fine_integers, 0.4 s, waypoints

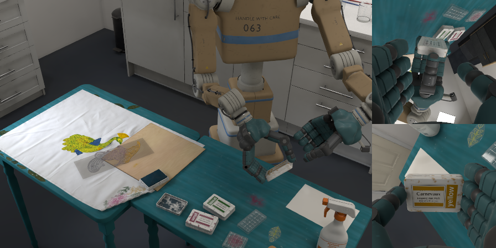R 645 -90 150, 60 48 -65, -6 -78 -63, 89, tips 0 -59 180, 43 56 183, 14 56 183, -14 56 183, -43 56 183. L 661 14 220, -4 -77 -64, 91 -29 30, 76, tips 0 53 180, 43 -49 183, 14 -49 183, -14 -49 183, -43 -49 183. Camera 1686 -539 1147, -79 11 -60, 14 99 -1
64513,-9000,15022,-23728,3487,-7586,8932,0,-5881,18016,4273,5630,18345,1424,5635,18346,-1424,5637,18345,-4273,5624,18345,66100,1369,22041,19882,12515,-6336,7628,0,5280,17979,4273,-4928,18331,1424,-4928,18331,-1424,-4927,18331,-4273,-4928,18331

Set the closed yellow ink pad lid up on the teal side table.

56390,-19023,11332,-27266,7414,-6429,7463,0,-3389,17747,4273,4519,18271,1424,4422,18271,-1424,4424,18272,-4273,4514,18271,66222,3803,24224,19887,12479,-6390,7693,0,5305,17984,4273,-4937,18333,1424,-4996,18334,-1424,-4937,18333,-4273,-4937,18333
